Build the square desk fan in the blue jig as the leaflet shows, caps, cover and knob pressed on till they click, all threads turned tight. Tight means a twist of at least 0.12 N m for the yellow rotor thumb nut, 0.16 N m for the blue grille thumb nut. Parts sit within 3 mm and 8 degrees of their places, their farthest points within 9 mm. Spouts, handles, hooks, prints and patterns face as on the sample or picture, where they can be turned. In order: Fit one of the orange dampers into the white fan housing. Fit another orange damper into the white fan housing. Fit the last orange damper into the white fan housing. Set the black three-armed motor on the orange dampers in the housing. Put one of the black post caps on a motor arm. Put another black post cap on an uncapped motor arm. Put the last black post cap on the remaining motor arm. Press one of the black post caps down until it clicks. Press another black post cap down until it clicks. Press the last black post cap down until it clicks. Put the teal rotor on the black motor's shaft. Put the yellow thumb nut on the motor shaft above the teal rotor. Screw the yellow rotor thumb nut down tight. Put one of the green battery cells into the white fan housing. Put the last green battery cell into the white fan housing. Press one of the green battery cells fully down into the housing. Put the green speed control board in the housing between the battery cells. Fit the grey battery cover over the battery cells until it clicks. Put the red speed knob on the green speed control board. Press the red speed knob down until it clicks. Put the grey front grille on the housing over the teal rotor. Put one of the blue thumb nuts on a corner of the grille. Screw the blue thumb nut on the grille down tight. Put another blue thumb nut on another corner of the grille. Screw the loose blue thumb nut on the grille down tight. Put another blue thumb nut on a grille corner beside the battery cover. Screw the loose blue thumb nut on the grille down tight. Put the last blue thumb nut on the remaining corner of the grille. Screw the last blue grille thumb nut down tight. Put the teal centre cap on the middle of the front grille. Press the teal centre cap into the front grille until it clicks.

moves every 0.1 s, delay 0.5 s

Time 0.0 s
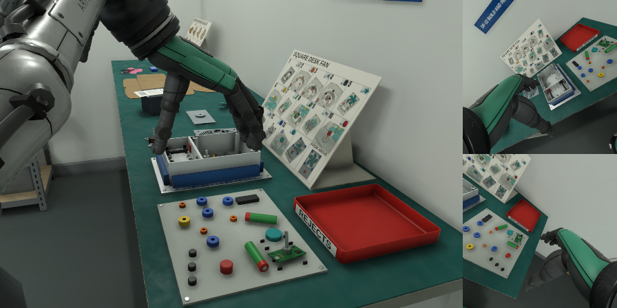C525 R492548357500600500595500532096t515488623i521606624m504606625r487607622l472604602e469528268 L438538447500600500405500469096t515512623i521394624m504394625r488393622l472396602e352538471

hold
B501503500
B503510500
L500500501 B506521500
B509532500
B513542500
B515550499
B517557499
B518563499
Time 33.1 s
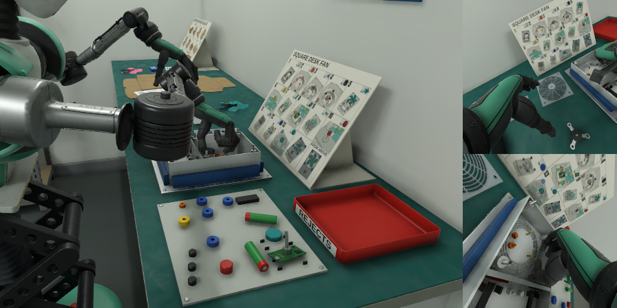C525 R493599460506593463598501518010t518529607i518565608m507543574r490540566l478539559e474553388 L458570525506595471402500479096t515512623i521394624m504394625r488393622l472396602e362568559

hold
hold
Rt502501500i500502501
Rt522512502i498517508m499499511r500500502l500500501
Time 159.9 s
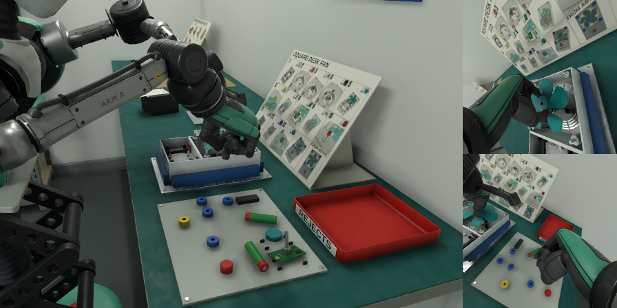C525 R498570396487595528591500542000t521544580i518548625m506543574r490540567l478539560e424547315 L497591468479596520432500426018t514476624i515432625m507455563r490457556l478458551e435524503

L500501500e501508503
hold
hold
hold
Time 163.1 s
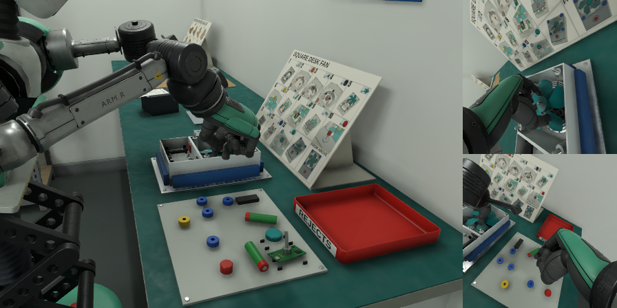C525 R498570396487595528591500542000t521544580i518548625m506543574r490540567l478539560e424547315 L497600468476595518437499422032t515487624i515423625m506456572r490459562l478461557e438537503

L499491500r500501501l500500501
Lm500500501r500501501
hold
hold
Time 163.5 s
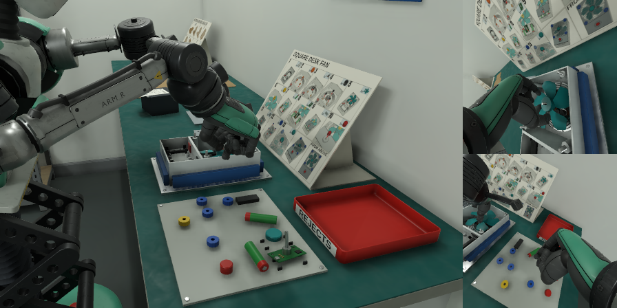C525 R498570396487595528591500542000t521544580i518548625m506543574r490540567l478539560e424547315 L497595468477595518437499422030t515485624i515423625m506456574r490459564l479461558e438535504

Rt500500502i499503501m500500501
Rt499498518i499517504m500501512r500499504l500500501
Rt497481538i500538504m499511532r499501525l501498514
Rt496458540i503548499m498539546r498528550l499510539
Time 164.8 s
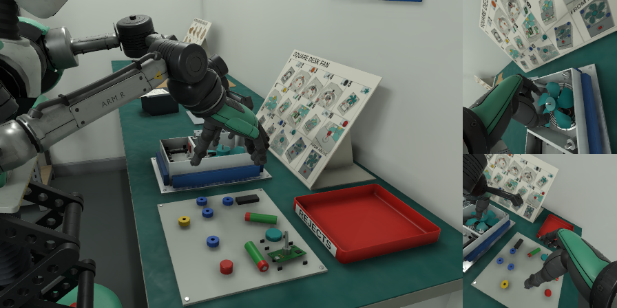C525 R498570396487595528591500542096t515489623i521602625m504603625r488603623l472600604e424547315 L497592468476595518437499422030t515484625i515423625m506456574r490460566l479461560e437534504

R492511502498483497500t500512500i500494499m500488500r500489500l500494502 L483488524495508494500e482486545
R489516503498477496500t500512500i500493499m500488500r500489500l500491502 L476484534493511492500
R486519504497472495500t500513500i500491500m500488500r500489500l500488501 L470481543491513491500
R485522505497469494500t500512500i500490500m500488500r500489500l500491500 L466481548489515492500
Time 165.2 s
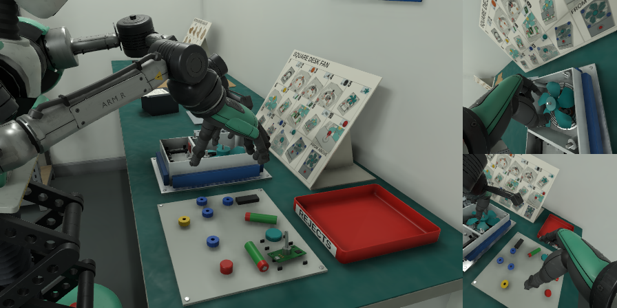C525 R498571396486595527590500544088t515495624i521597627m504599625r488601622l472597606e424547315 L496592470477596517436499423030t515484625i515423625m506456574r490460566l479461560e437533506

R485521505497467494500t500511500i500489500m500488500r500488500 L464480550488516492500e430500572
R484522505497467494500t500503500i500490500m500495500r500490500 L464481551488516492500
R484521504497467494500t500502500i500495500m500496500r500495500l500498499 L464482551488516493500
R484523504497467494500t500499500m500499500r500498500l500496500 L464483552487516494500
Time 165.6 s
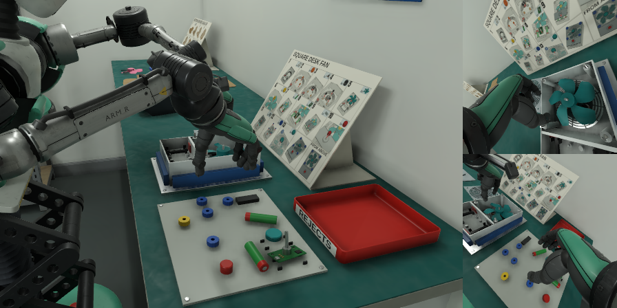C525 R495576397485596522576497565064t515508624i521588626m504586625r488588622l473585610e423547315 L489587480487598512427499431030t515484625i515423625m506456574r490460566l479461560e430529522

R485522504497468494500t500507499i500496499m500496499 L465483552487516494500
R485522504497468494500t500501500i500498500m500499500 L468484548487515495500
R484522504498468494500t500507499i500495499m500498499 L472487541489513496500
R485521503499470494500t500499500i501500500m500501500 L479489532492510497500
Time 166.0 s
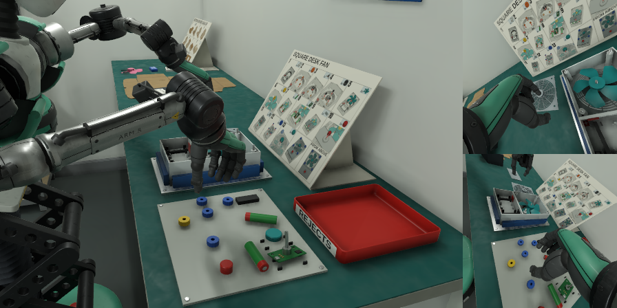C525 R489585399486599510540496592041t515519625i521575626m504574625r488574622l473579610e425547315 L476580499500600497414499450030t515484625i515423625m506456574r490460566l479461560e403529551

R488518502500475495500i500501500 L486493522494507498500
R491514502500482496500 L493496512
R495510501501489498500 L497499505
R497506501500494499500
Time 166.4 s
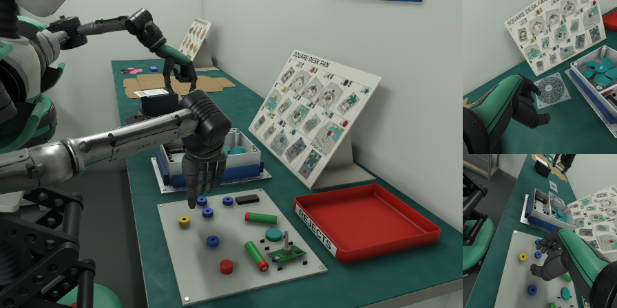C525 R483594400493600501495499600035t515522624i521572625m504572625r488573622l473575610e430545317 L462573517506597478405499470030t515484625i515423625m506456574r490460566l479461560e366539563

hold
hold
hold
hold
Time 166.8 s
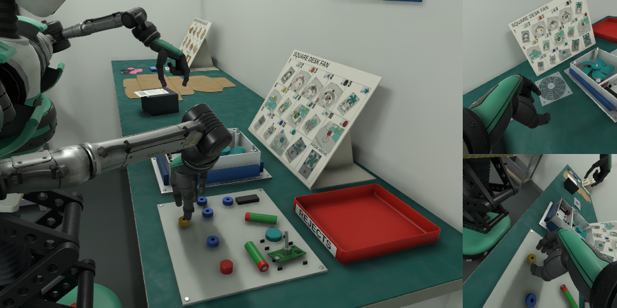C525 R478601401500600500464500593036t515522624i521572625m504572625r488573622l473575610e434545319 L457570525507595471402500478030t515484625i515423625m506456574r490460566l479461560e351543561

hold
R500503499
R499507498
R499511498 L500500500500501500500
R499512499
R500510500
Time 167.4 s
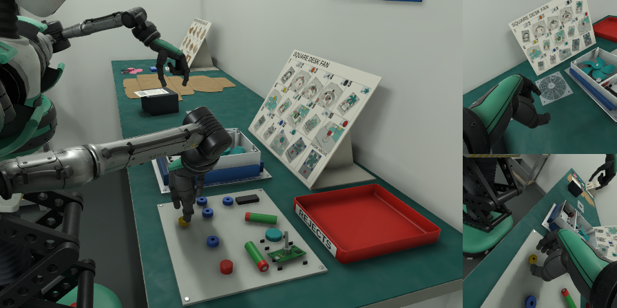C525 R478602401500600499461501592036t515521624i521572625m504572625r488573622l473575610e435545319 L457570525507595471403500478030t515484625i515423625m506456574r490460566l479461560e351543561

R500507500
hold
hold
hold
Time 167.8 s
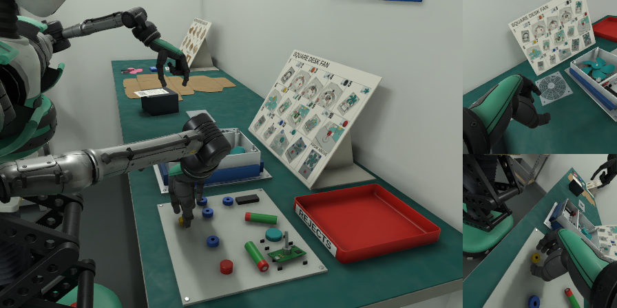C525 R478606400500600499461500592036t515521624i521572625m504572625r488573622l473575610e435545319 L457570525506595471402500479030t515484625i515423625m506456574r490460566l479461560e352543561

Rt500504500i500495500m500496500r500494500l500497500
hold
Rt500504500i500495500m500496500r500494500l500497500
Rt500503500i500495500m500496500r500494500l500496500
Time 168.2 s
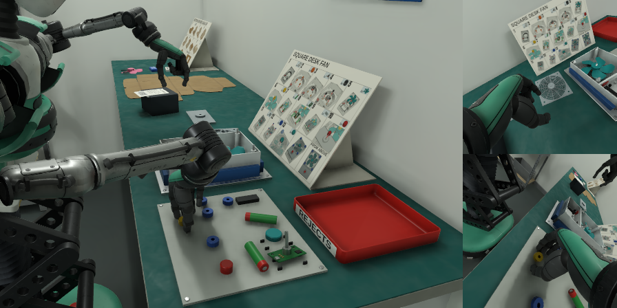C525 R478608400500600499461500592036t515521624i521572625m504572625r488573622l473575610e435546320 L457570525506595471402500479030t515484625i515423625m506456574r490460566l479461560e352543561

Rt500503500i500495500m500496500r500494500l500495500
Rt499503500i500495500m500496500r500494500l500495500
Rt499503500i500495500m500496500r500494500l500494500
Rt500504500i500495500m500496500r500494500l500494500
Rt500501500i500494500m500496500r500494499l500494500
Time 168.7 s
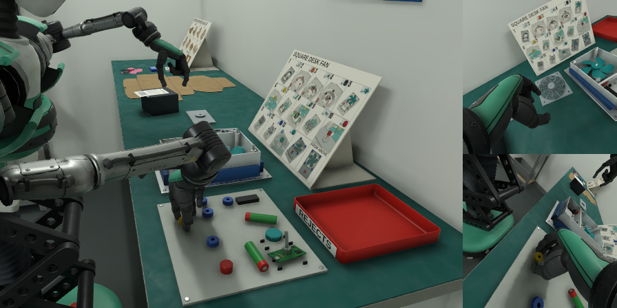C525 R478608400500600500461500592027t515526624i521568625m504568625r488567622l473572610e435546320 L457570525506595471402500479030t515484625i515423625m506456574r490460566l479461560e352543561

Rt500501500i500498499m500501500r500498499l500495500
Rt500506498i500497498m500500499
Rt501512497i500496498m500499499
R500499500t501508498i500497499
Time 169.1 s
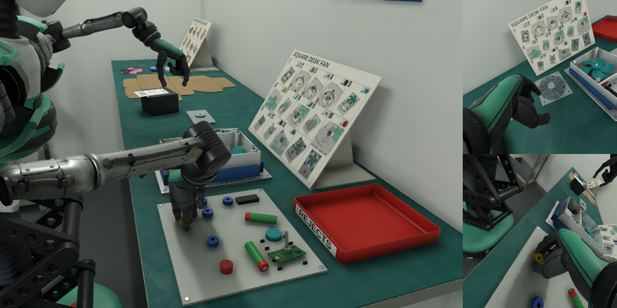C525 R478608400500600500461500592019t515528624i521562626m504563625r488559622l472564610e435546320 L457570525506595471402500479030t515484625i515423625m506456574r490460566l479461560e352543561

R500497500i500497499m500497499
R500493502i500496499
R501487506501501500500
R504481515501504500500
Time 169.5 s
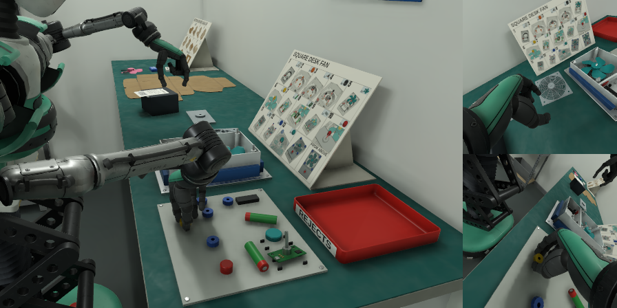C525 R478608400500600499461500592017t515529624i521560625m504563625r488556621l472559610e435546320 L457570525506595471402500479030t515484625i515423625m506456574r490460566l479461560e352543561

R507477526500507500500
R510474539500510500500
R513472550500512500500
R515472558500514500500e535484527
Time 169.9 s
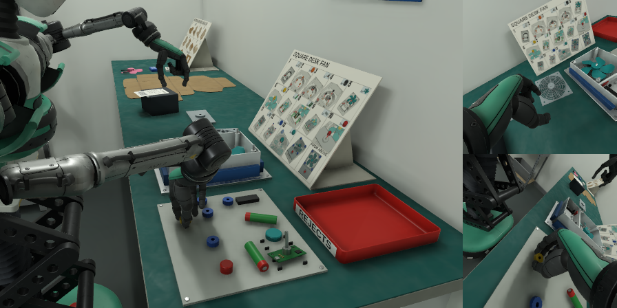C525 R478606401500600500461500592016t515531624i521560625m504563625r488556621l472558610e435546320 L457570525506595471402500479030t515484625i515423625m506456574r490460566l479461560e352543561

R515473561500516500500t500507498i499496499m500496499l500499500e535480532
R516477562500516500500t500509498i499495499e534478537
R516482562501516499500t500510498
R516491562500516499500i500494498 L499500500
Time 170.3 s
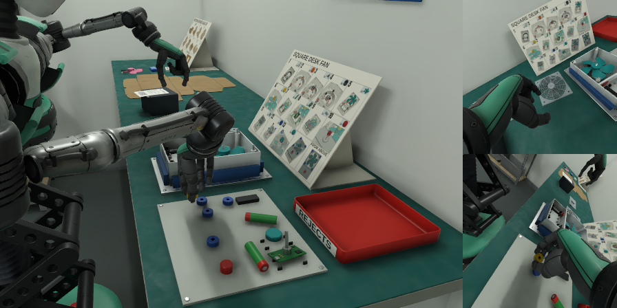C525 R481597413500600500471500596016t515531624i521560625m504563625r488556621l472558610e440543323 L457570525506595471402500479030t515484625i515423625m506456574r490460566l479461560e352543561

R516500562501516499500t500510497i500493498m501495498r500499500l500499500
R514508556501515500500m501494498e522488548
R511513545501512500500
R508512530500508499500
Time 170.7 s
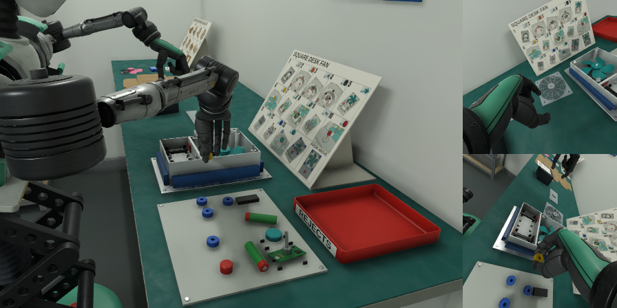C525 R487587437499600499492501600015t515531624i521560626m504563625r488556621l472558610e455536336 L457570525506595471402500479030t515484625i515423625m506456574r490460566l479461560e352543561

R505510516500505499500
R503507507
R501504502501501499500t499507499i499496499m500496499
R500501500
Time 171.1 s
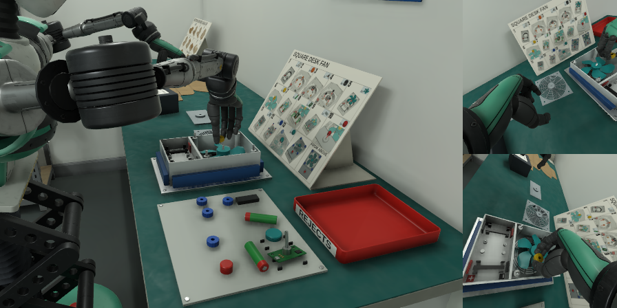C525 R493588463498600499515501599015t515531624i521559626m504562625r488555621l472557610e468529359 L457570525506595471402500479030t515484625i515423625m506456574r490460566l479461560e351543561

hold
Rt500508498
hold
hold
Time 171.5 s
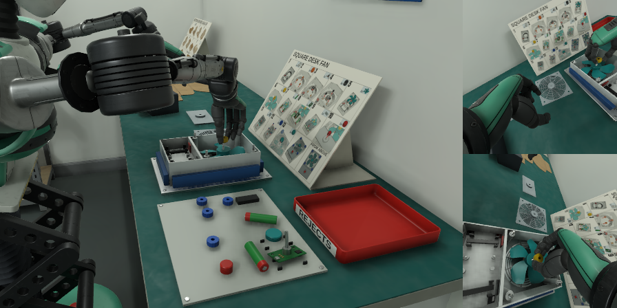C525 R495591468499600499519501598015t515531624i521559626m504562625r488555621l472557610e469529364 L457570525506595471402500479030t515484625i515423625m506456574r490460566l479461560e351543561

R500500500
R499501501
R499503501
R498504501
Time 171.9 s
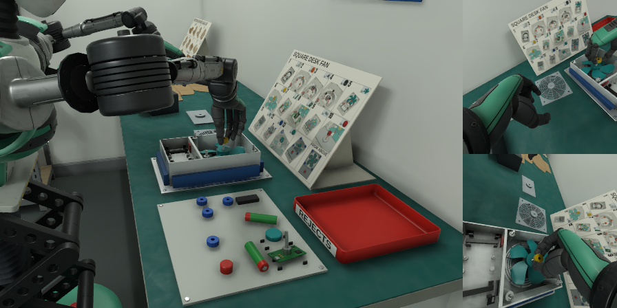C525 R495591467499600500519500598015t515530625i521559626m504562626r488555621l472557610e469529364 L457570525506595471402500479030t515484625i515423625m506456574r490460566l479461560e351543561

R499506500
R499506500
R500505500
hold
R500501500
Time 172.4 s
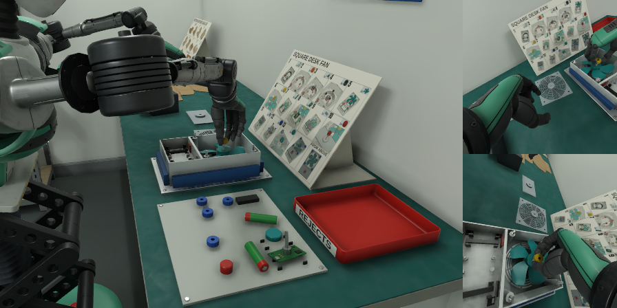C525 R495592468499600500519500598015t515530625i521559626m504562626r488555621l472557610e469530364 L457570525506595471402500479030t515484625i515423625m506456574r490460566l479461560e351543561

hold
hold
hold
Rt500504499i500498499m500498499
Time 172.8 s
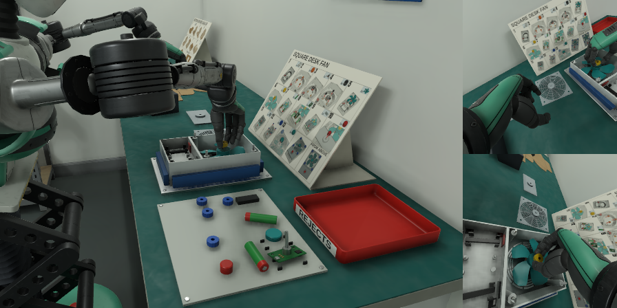C525 R495594468499600500519500598015t515530625i521559626m504562626r488555621l472557610e470531364 L457570525506595471402500479030t515484625i515423625m506456574r490460566l479461560e351543561

Rt501500500i500499500m500499500
Rt500499500i500501500m500501500r500501500l500501500
Rt500499500i500502500m500502500r500502500l500502500
Rt500498500i500503500m500503500r500503500l500503500
Rt500497500i500503500m500503500r500504500l500504500
Rt500496500i500507500m500504500r500510500l500508500
Rt500498500r500510500l501509500
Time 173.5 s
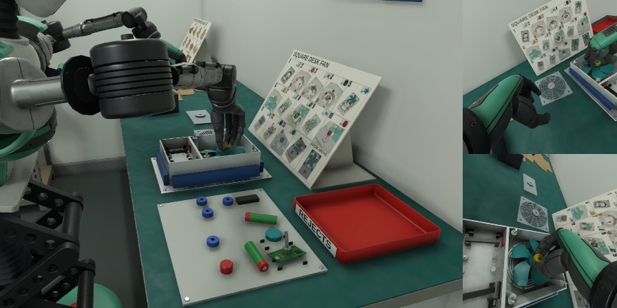C525 R494594468499600500519500598016t515529625i521559626m504562626r488555621l472557610e470531364 L457570525506595471402500479030t515484625i515423625m506456574r490460566l479461560e351543561

Rl500509500
hold
hold
Rt500501500
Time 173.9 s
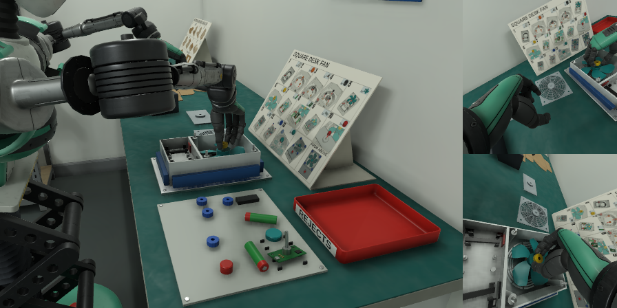C525 R495594468499600500519500598022t515527625i521562626m504565626r488558621l472560610e470531364 L457570525506595471402500479030t515484625i515423625m506456574r490460566l479461560e351543561

R489500501
R469500503e497489499
R467500500
R487499494
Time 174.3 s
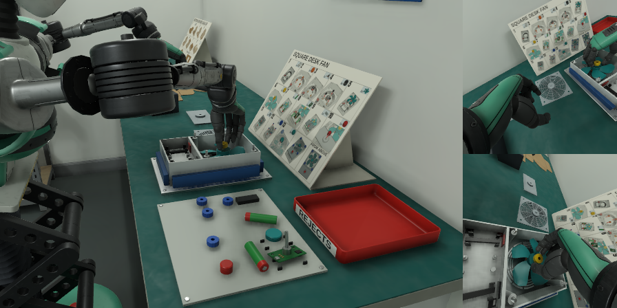C525 R495594468499600500519500598028t515525625i521568626m504568626r488568621l472570610e470531364 L457570525506595471402500479030t515484625i515423625m506456574r490460566l479461560e351543561

R517501489
R541500489
R547501493r499499500
R537501499
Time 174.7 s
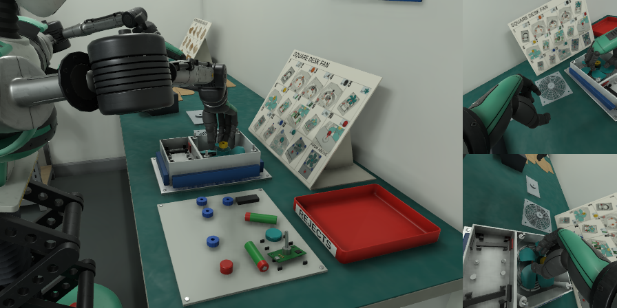C525 R486594468500600500519500598027t515526625i521568626m504568626r488568621l472571610e469528363 L457570525506595471402500479030t515484625i515423625m506456574r490460566l479461560e351542561

R512500505i500497499m500498499e503499510
R482499511
R461499511
R453499506
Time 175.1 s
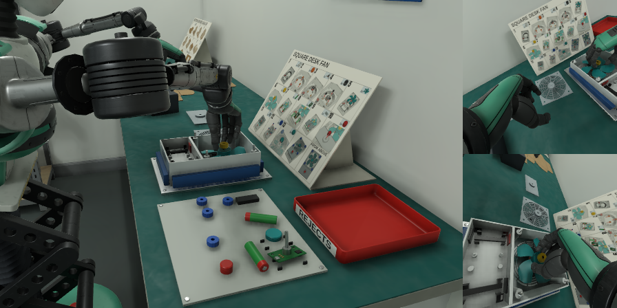C525 R495594465499600500519500598029t515526625i521569626m504571626r488569621l472571610e469530362 L457570525506595471402500479030t515484625i515423625m506456574r490460566l479461560e351543561

R465499499i500501500
R490500492e497496494
R518500489e499503495
R541500490e502510499
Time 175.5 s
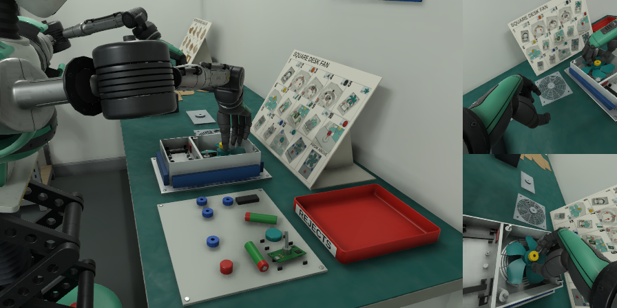C525 R496594468499600500519500598027t515526625i521567625m504568625r487568621l472571610e470531365 L457570525506595471402500479030t515484625i515423625m506456574r490460566l479461560e352543561

R546500493r500498500e504512504
R537501498e505509510
R512501505i500498500
R482499511
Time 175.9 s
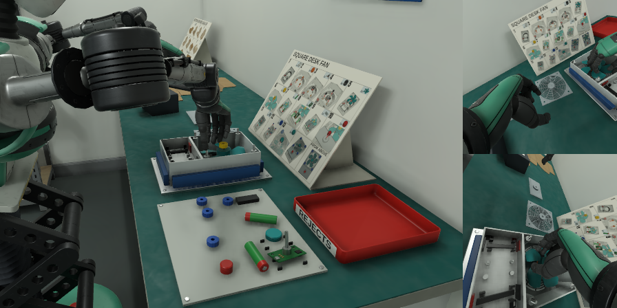C525 R486594467499600500519500598027t515526625i521568625m504568625r487569621l472571610e468528363 L457570525506595471402500479030t515484625i515423625m506456574r490460566l479461560e351543561

R461499511
R453499507e496485498
R466500499
R490500492
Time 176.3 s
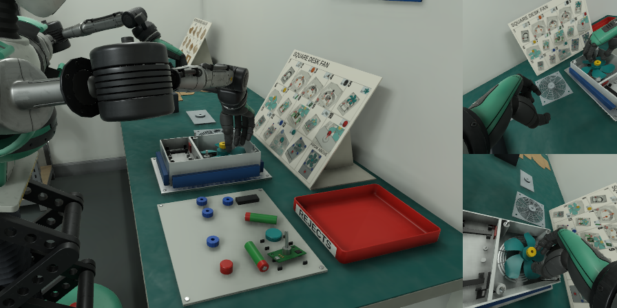C525 R501594465499600500519500598027t515526625i521569625m504568625r487568622l472571610e470531364 L457570525506595471402500479030t515484625i515423625m506456574r490460566l479461560e351543561

R518500489
R540500489
R547500493
R538501499
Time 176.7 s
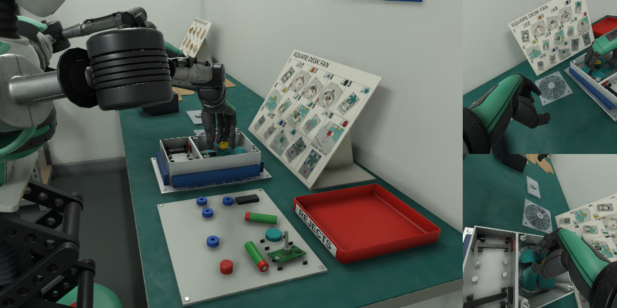C525 R487594469499600500519500598027t515526625i521568625m504568625r487568622l472571610e469528364 L457570525506595471402500479030t515484625i515423625m506456574r490460566l479461560e351543561

R513500505e503500510
R482499511e500489508
R461498511
R452500506
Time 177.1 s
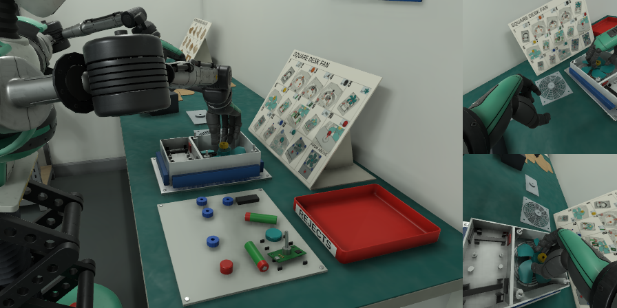C525 R497594465499600500519500598028t515526625i522570626m504569625r487569622l472571610e469531363 L457570525506595471402500479030t515484625i515423625m506456574r490460566l479461560e351543561

R465500499
R490500492
R519500489
R540501489
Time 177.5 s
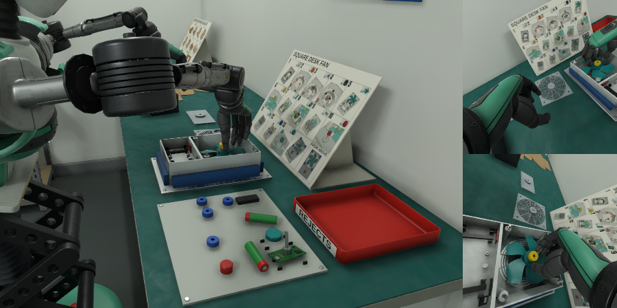C525 R494594468499600500519500598027t515526625i521568625m504568625r487569622l472571610e469529365 L457570525506595471402500479030t515484625i515423625m506456574r490460566l479461560e352543561

R546500493e504512504
R538500499e504506509
R513500506
R482500511
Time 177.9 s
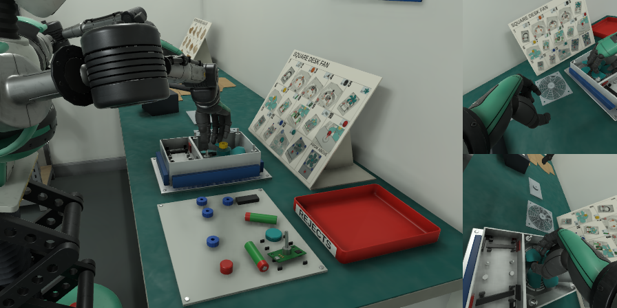C525 R486595467499600500519500598027t515526625i521568625m504568625r487569622l472571610e468527363 L457570525506595471402500479030t515484625i515423625m506456574r490460566l479461560e351543561

R461499510
R453499506
R466500499e496489496
R490500493e496493493
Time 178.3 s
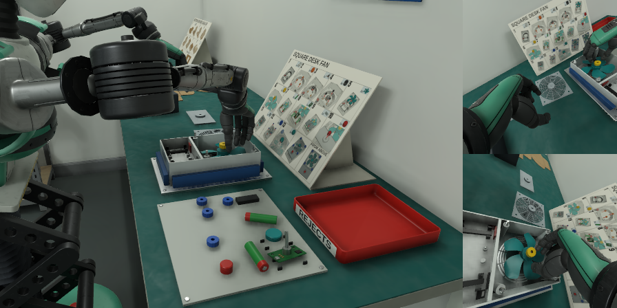C525 R501595466499600500519500598027t515526625i521568626m504568625r487569622l472571610e470531365 L457570525506595471402500479030t515484625i515423625m506456574r490460566l479461560e351543561

R518500489e499505493
R540499489e502513496
R546501493e505514505
R538501499
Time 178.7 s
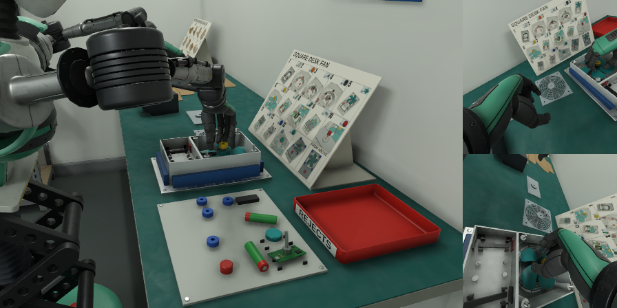C525 R485595469500600500519500598027t515526625i521568625m504568625r487569622l472571610e468527364 L457570525506595471402500479030t515484625i515423625m506456574r490460566l479461560e351543561

R514501504
R487499507
R476499506
R484499503
